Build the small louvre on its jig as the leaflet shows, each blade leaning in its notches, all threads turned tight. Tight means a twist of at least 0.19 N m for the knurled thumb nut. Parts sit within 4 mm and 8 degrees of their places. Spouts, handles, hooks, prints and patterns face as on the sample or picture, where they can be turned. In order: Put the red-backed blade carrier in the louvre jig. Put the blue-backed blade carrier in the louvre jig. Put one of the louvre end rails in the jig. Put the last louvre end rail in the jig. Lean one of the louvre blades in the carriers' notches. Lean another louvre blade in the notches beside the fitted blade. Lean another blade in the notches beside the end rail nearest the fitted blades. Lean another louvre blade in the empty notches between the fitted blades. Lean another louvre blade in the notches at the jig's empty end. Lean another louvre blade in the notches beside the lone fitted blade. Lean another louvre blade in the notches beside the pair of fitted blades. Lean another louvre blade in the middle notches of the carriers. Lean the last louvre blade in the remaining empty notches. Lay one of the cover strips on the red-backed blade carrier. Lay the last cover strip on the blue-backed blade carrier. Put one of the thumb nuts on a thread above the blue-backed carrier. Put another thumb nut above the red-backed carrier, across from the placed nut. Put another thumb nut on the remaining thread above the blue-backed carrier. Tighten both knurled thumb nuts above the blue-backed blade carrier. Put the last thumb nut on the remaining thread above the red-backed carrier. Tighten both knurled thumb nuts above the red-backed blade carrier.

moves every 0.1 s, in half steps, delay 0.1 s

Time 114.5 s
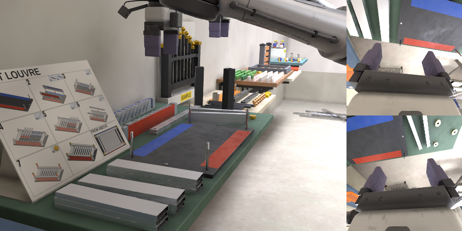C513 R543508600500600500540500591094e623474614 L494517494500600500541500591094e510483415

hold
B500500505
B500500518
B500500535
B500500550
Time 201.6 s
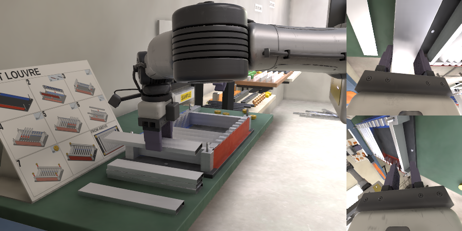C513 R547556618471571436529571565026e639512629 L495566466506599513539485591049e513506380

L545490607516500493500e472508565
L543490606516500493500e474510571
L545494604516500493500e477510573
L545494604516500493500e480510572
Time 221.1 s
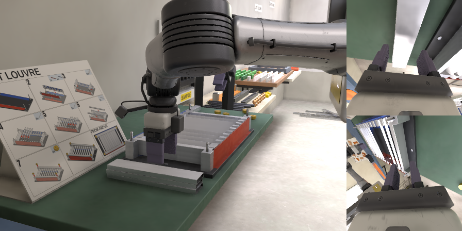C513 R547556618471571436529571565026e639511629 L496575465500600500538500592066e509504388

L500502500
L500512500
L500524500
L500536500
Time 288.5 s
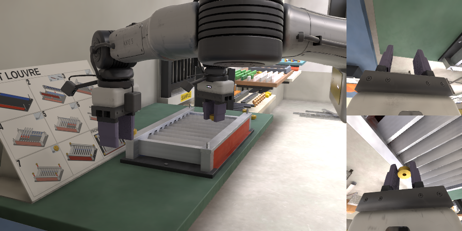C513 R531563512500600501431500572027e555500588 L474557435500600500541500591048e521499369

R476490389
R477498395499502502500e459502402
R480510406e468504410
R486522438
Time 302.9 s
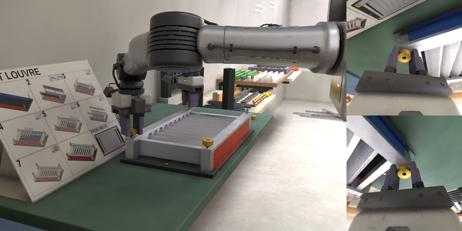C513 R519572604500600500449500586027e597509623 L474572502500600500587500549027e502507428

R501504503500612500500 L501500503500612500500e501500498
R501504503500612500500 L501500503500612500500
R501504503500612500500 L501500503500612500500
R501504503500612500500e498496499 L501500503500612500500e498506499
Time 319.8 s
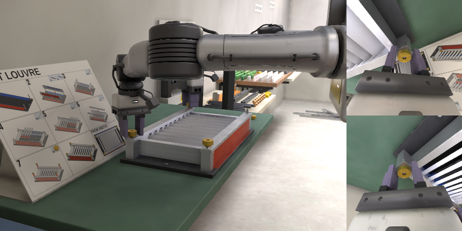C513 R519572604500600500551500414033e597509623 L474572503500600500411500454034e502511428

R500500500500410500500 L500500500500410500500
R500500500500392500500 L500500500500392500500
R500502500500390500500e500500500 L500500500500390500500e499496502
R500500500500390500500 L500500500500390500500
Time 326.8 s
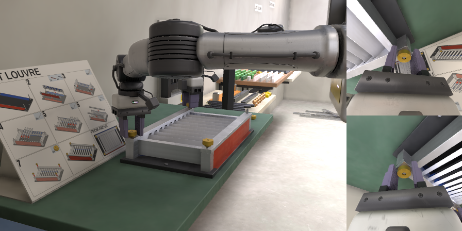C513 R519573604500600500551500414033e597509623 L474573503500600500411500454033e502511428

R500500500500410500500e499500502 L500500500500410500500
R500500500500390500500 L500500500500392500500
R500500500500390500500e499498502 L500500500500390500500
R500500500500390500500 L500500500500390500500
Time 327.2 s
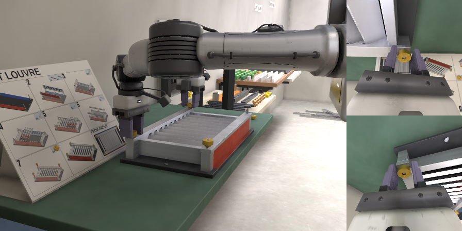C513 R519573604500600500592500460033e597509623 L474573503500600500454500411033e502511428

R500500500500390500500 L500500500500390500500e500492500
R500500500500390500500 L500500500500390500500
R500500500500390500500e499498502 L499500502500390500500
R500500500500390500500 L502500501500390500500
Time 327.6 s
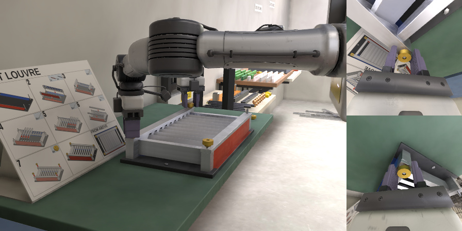C513 R519573604500600500592500538033e597510623 L474573503500600500532500405033e502510428

R500500500500390500500 L502500501500390500500e499494502
R500500500498390499500 L500500500500390500500
R500500500500390500500e497496501 L500500500500390500500
R500500500500390500500 L500500500500390500500
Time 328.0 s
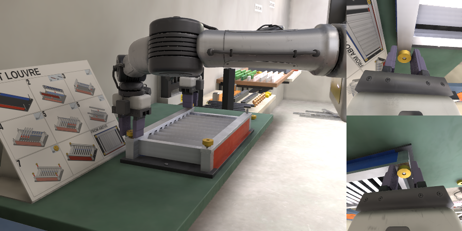C513 R519573604500600500537500593033e597510623 L474573503500600500591500458033e502509428

R500500500500390500500e500502500 L500500500500390500500e501492503
R500500500500390500500 L500500500500390500500
R500500500500390500500e499496502 L500498500500390500500
R500500500500390500500 L500500500500390500500
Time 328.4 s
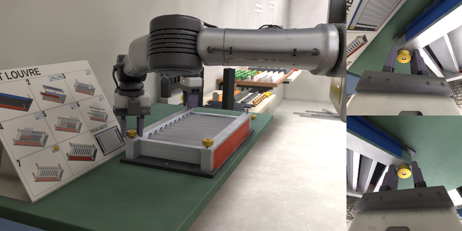C513 R519573604500600500458500591033e597510623 L474573503500600500593500536033e502508428

R500500500500390500500e500498500 L500500500500390500500e501494503
R500500500500390500500 L500502500500390500500
R500500500500390500500 L500500500500390500500e501492503
R500500500502390501500 L500498500501390498500
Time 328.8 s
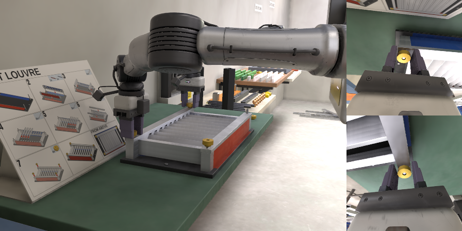C513 R519573604500600500406500533033e597510623 L474573503500600500539500592033e502508429

R499500502502390501500e499498502 L498498499500390500500
R500500500500390500500 L498500499500390500500
R500500500500390500500 L500500500502390501500e500492500
R500500500500390500500 L500502500500390500500
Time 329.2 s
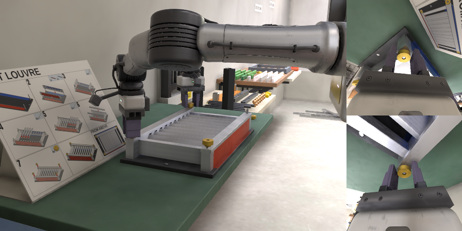C513 R519573604500600500411500455033e597509623 L474573503500600500460500592033e502506429

R500500500500398500500e499496502 L501500498500396500500
R500500500500436500500 L502500501500434500500
R500500500500474500500 L500500500
hold
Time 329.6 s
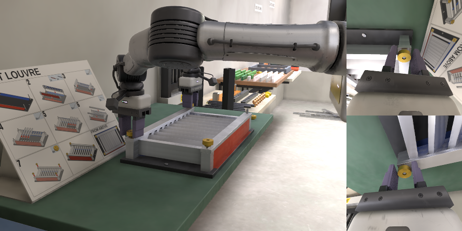C513 R519573604500600500451500413033e597509623 L474573503500600500416500554033e502505429

R500500500500500500482 L500500500500500500482
hold
hold
hold
hold
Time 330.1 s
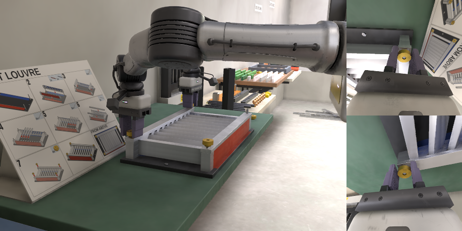C513 R519573604500600500452500412027e597509623 L474573503500600500416500554028e502505429

hold
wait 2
R500500500500546500500 L500500500500544500500
R500500500500590500500 L500500500500590500500e500504496
R500500500500608500500 L500500500500608500500
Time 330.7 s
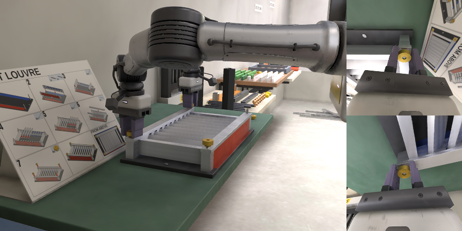C513 R519573604500600500441500419026e597510623 L474573503500600500422500563027e502506429

R500500500500610500500e498496499 L498500499500610500500e500500500
R500500500500610500500 L497500501500610500500
R500500500500610500500 L499500502500610500500
R500500500500610500500e499500502 L499500502500610500500
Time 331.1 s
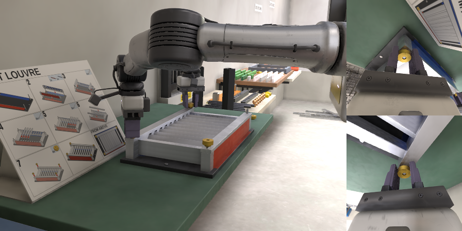C513 R519573604500600500401500485026e597509623 L474573503500600500491500600027e502506429

R500500500500610500500 L499500502500610500500
R502500501500610500500 L499500502500610500500e501500498
R502500501500610500500e499498502 L499500502500610500500
R502500501500610500500 L499500502500610500500
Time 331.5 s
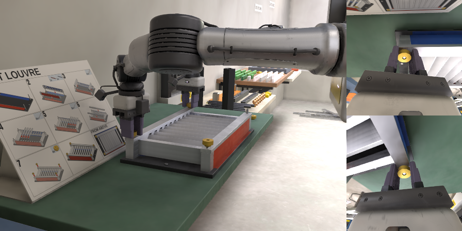C513 R519573604500600500421500561026e597510623 L474573502500600500566500575027e502508428

R502500501500610500500 L499500502500610500500
R502500501500610500500e502498501 L499500502500610500500
R502500501500610500500 L499500502500610500500
R502500501500610500500 L501500503500610500500e499502502
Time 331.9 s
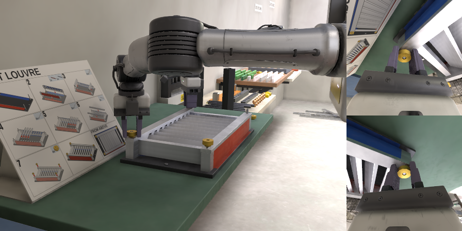C513 R519573604500600500489500599026e597510623 L474573502500600500600500505027e502509428

R502500501500610500500e499498502 L501500503500612500500
R502500501500610500500 L501500503500612500500
R502500501500610500500 L501500503500610500500
R500500500500610500500e500498500 L501500503500610500500e500502500
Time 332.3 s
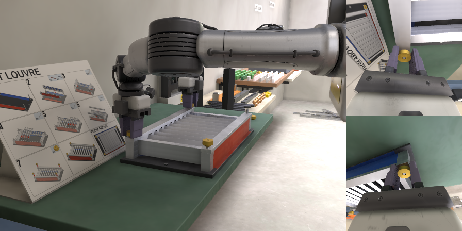C513 R519573604500600500564500577026e597509623 L474573502500600500572500431027e502510428

R500500500500610500500 L501500503500610500500
R500500500500610500500 L501500503500610500500e499496502
R500500500500610500500e500500500 L502500501500610500500
R500500500500610500500 L502500501500610500500
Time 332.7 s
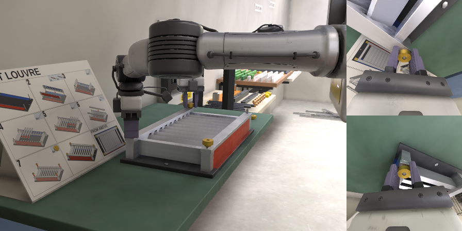C513 R519573604500600500600500507026e597510623 L474573503500600500501500400027e502510428

R500500500500610500500e502496501 L502500501500610500500
R500500500500610500500 L502500501500610500500
R500500500500604500510 L502500501500602500510
R500500500500566500507 L500500500500566500507
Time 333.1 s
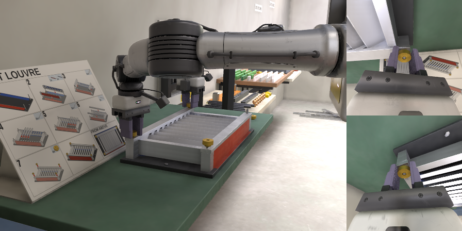C513 R519573604500600500574500433026e597509623 L474573503500600500428500430027e502511428

R500500500500526500500
L500500500500504500500
hold
hold
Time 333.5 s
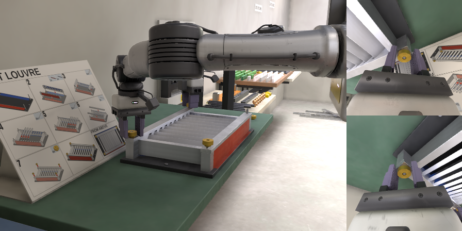C513 R519573604500600500551500414033e597510623 L474573503500600500411500454034e502511428

hold
hold
R500500500500454500500e497492501 L500500500500454500500e499494502
R500500500500408500500 L500500500500410500500
R500498500500388500500 L500500500500390500500
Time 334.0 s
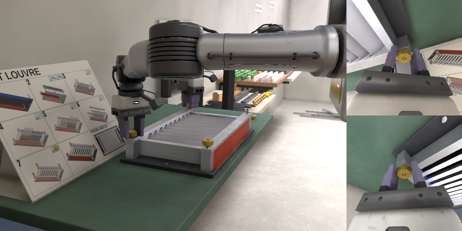C513 R519573604500600500569500427033e597509623 L474573503500600500423500436034e502511428

R502500501500386500500 L500500500500388500500e500496500
R500500500500386500500 L500500500500388500500
R500500500500388500500e497498501 L500498500500388500500
R500500500500388500500 L500500500500388500500
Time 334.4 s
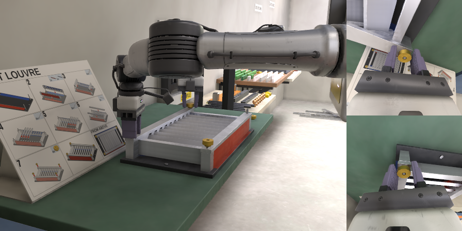C513 R519573604500600500600500501033e597510623 L474573503500600500494500400034e502510428

R500500500500386500500 L500500500500390500500e499492502
R500500500500386500500e497500501 L500502500500388500500
R500500500500388500500 L500500500500388500500
R499500502500388500500 L500498500500388500500
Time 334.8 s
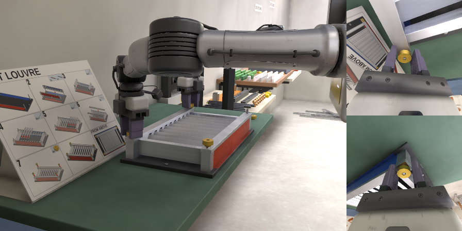C513 R519573604500600500567500575033e597510623 L474573503500600500569500427034e502509428

R500502500500388500500e499498502 L500500500500390500500
R500500500500386500500 L500500500500388500500
R500498500500386500500 L500500500500388500500e499494502
R500500500500388500500 L500500500500388500500
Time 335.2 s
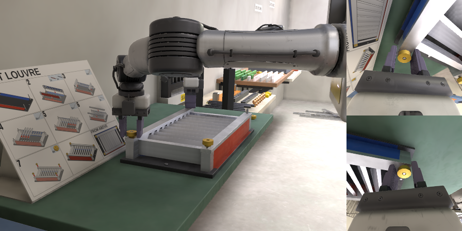C513 R519573604500600500490500600033e597509623 L474573503500600500600500500034e502510428

R500500500500388500500e502502501 L500500500500388500500e501492503
R500500500500386500500 L500500500501388498500
R500500500500386500500e500496500 L500498500500390500500e501494503
R500500500500386500500 L500500500500390500500
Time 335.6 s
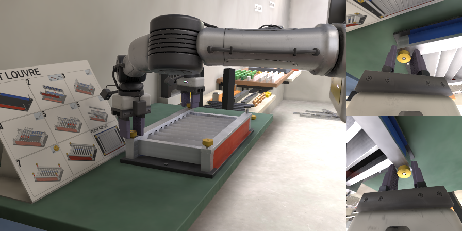C513 R519573604500600500420500560033e597510623 L474573503500600500568500573034e502508428

R500500500500388500500 L500500500500388500500e500492504
R500500500500388500500 L501500498500388500500
R500500500500386500500 L500500500500388500500
R500500500500386500500e499498502 L500502500500388500500e501494503
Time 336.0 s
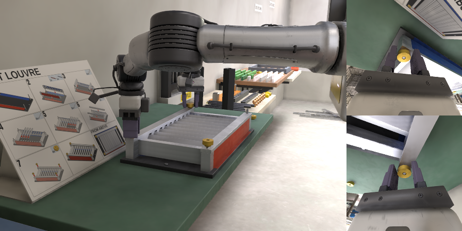C513 R519573604500600500402500482033e597509623 L474573503500600500494500600034e502507429

R500500500500388500500 L500500500500388500500
R500500500500388500500 L500498500502388501500
R500500500500394500500 L500500500502396501500e500492500
R500500500500432500500 L500500500500434500500
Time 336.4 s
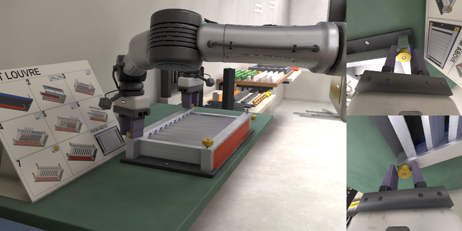C513 R519573604500600500446500416033e597510623 L474573503500600500423500564034e502506429

R500500500500474500500 L500500500
L500500500500496500500
R500500500500500500482 L500500500500500500482
hold
hold
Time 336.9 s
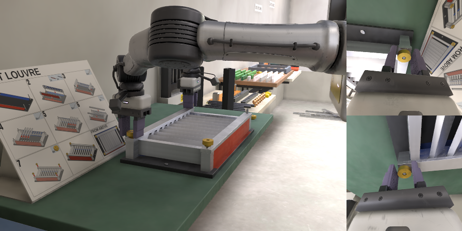C513 R519573604500600500464500407033e597510623 L474573503500600500412500548034e502505429

hold
hold
hold
hold
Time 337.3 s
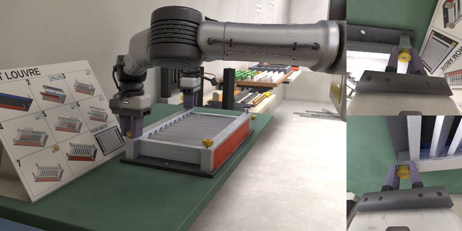C513 R519573604500600500464500407026e597510623 L474573503500600500412500548026e502505429

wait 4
R499498502
hold
hold
R501498503500544500500 L500500500500544500500
R501498503500588500500e502496501 L500500500500586500500
R501498503500608500500 L500500500500606500500
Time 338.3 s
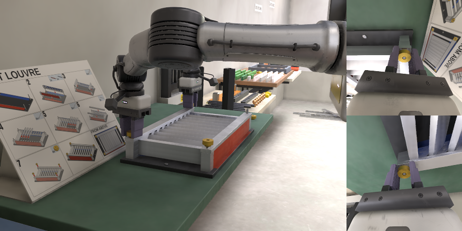C513 R519573604500600500446500416025e597510623 L474573503500600500424500565025e502506429

R501498503500610500500 L500500500500606500500e500504496
R501498503500610500500e499498502 L499500502500606500500
R501498503500610500500 L499500502500608500500
R501498503500610500500 L499500502500608500500e500502500
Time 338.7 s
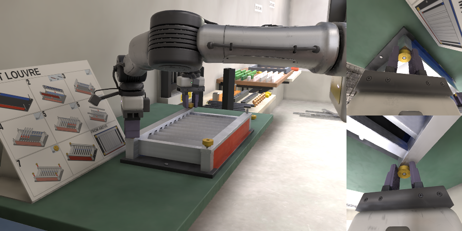C513 R519573604500600500402500479025e597510623 L474573503500600500491500600025e502507429

R501498503500610500500 L499500502500606500500
R501498503500610500500 L499500502500606500500
R501498503500610500500 L499500502500608500500
R501498503500610500500e499496502 L499500502500608500500e499504502
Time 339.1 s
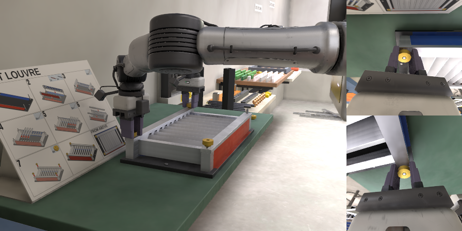C513 R519573604500600500417500555025e597510623 L474573502500600500564500577025e502508428

R501498503500610500500 L499500502500606500500
R501498503500610500500 L499500502500606500500
R501498503500610500500e499498502 L499500502500606500500e499502502
R501498503500610500500 L499500502500608500500
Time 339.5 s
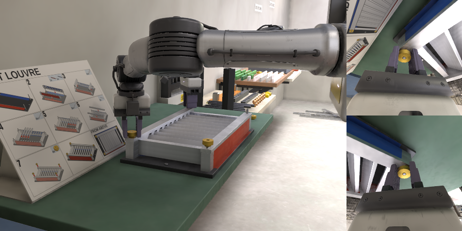C513 R519573604500600500482500598025e597510623 L474573502500600500600500509025e502509428

R501498503500610500500 L501500503500608500500
R501498503500610500500e500496500 L501500503500608500500e499502502
R501498503500610500500 L501500503500608500500
R501498503500610500500 L501500503500608500500
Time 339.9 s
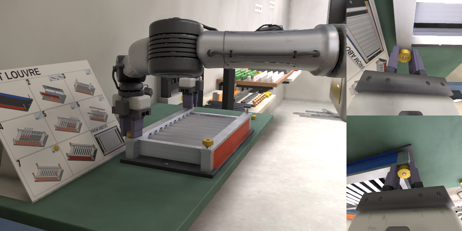C513 R519573604500600500557500582025e597509623 L474573502500600500577500437025e502510428

R501498503500604500500 L501500503500602500500e500498500
R501498503500570500500e497498501 L501500503500568500500
L502500501500532500500
hold
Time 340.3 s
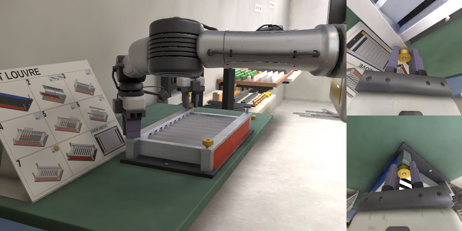C513 R519573604500600500591500540026e597510623 L474573503500600500534500406026e502510428

R501498503500510500500
hold
hold
hold
R501498503500508500510 L501500503500508500510
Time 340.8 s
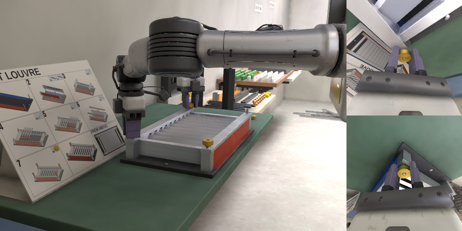C513 R519573604500600500592500539026e597509623 L474573503500600500533500406026e502510428

R501498503500508500508 L501500503500508500508
hold
hold
hold
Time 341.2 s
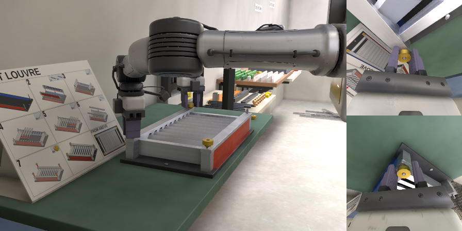C513 R519573604500600500593500537036e597509623 L474573503500600500532500405030e502510428

hold
R499494497 L499492497
R499478497 L499478497500500500500
R511458505500488500500 L508464495500480500510
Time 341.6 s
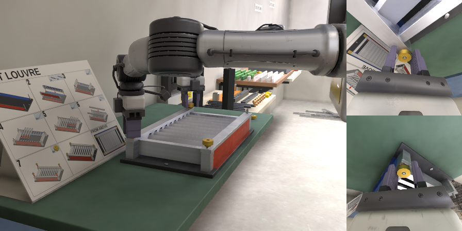C513 R519572604500600500593500536034e597509623 L474572503500600500530500404034e502509428

R532442517500470500500 L525458489500448500500
R560450529500448500511 L538464483500420500500
R585474537501430498500e586490524 L545478480500404500500e502478466
R599498541501420498500e599498522 L547488480500398500500e503480469
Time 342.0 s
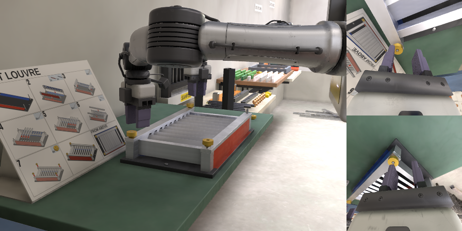C513 R528562609500600500580500560034e605506625 L479564500500600500566501425044e502505423

R601512542498416499500 L547492480500396500500e502482473
R598522543498416499500 L546494479499396497500e503482472
R595526544500416500500 L546496479499396497500
R596528542500416500500 L546496479500396500500
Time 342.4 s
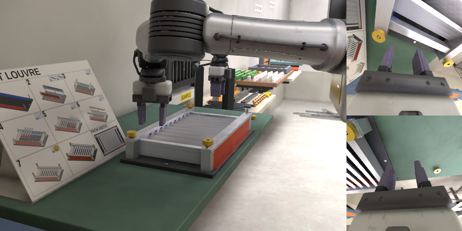C513 R549565618500600500531500595045e626507629 L490563496500600500600500491044e503501417

R598528543501416498500 L546496479500396500500
R598528543501416498500 L546496479501396498500e505484477
R596528542500416500500 L545496480501396498500
R590530540500422500500 L546494481500396500500
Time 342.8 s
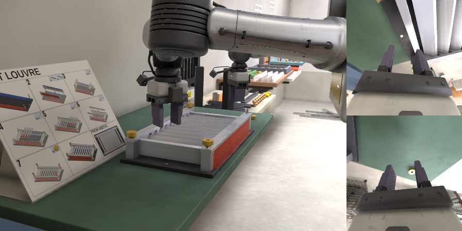C513 R569571627500600500471500596045e647510628 L499562491500600501578500562044e504499412

R585534537500430500500 L547496480498396499500
R564536529500448500500 L546496479499396497500e504486481
R536534517500472500500 L546496479501396498500e505484484
R515524507 L543494479500396500500e505486484
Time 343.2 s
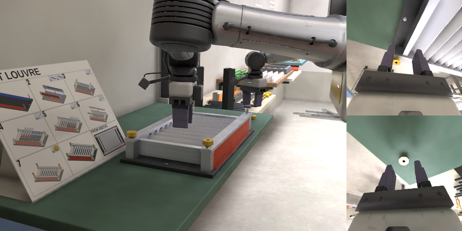C513 R585578634500600500433500574045e663512624 L509561487500600500514500599044e504496408

L545496480500396500500e504490486
R502502501501500498500 L546500481500398500500e503492488
L545504480500404500500e503494488
L536512482501424498500e502502492
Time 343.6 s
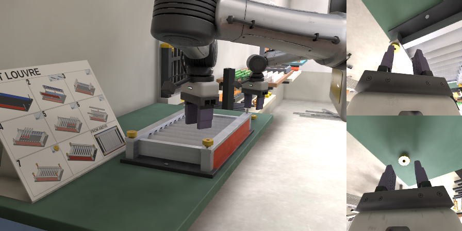C513 R586580634500600500431500572045e664511623 L519560483499600500443500582044e505493405

L527518486501454498500
L516518493500478500500
hold
L502502501
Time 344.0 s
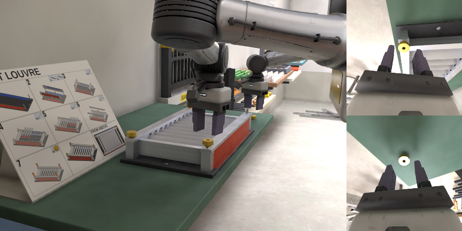C513 R586580634500600500431500573045e664512623 L524564480499600500421499561044e505494404

hold
hold
hold
R498512499500502500500
R498526499500506500500
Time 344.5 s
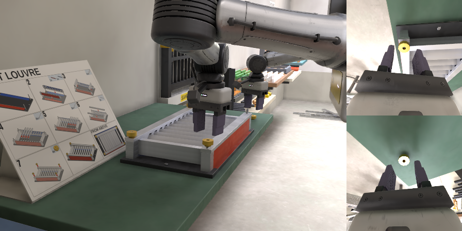C513 R586580634500600500431500573045e664512623 L524564481499600500421499562044e505495404

R498540499500506500500
R498546499500504500489
R500540500
R500524500
